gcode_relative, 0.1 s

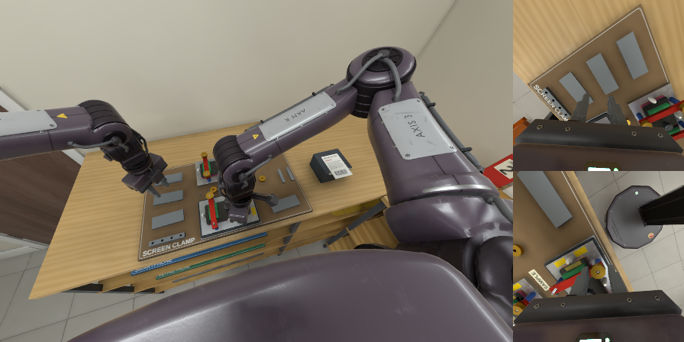R 346 -38 82, 0 0 -100, -92 40 0, 34. L 496 211 118, 0 0 -100, 80 -60 0, 34. Base. Camera 127 -19 622, 57 -16 -81, -27 -96 0

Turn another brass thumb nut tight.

T1 G91 G1 X-0.2 Y0.4 Z0.3 A0.0 B0.1 C12.4 S34.3
